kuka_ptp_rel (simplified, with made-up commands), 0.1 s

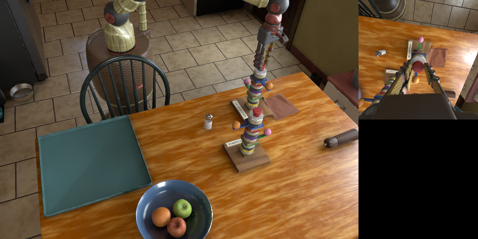R joints -24 44 9 46 0 81 -148, 742 323 294, 0 0 -100, 14 99 0, 34. Torso joints 158. Base. Camera 1381 -679 1130, -53 43 -73, 63 78 1

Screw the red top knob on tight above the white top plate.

PTP_REL {A1 0.01, A2 -0.10, A3 0.06, A4 0.10, A5 0.03, A6 -0.11, A7 11.59}
GRIP(31.1)
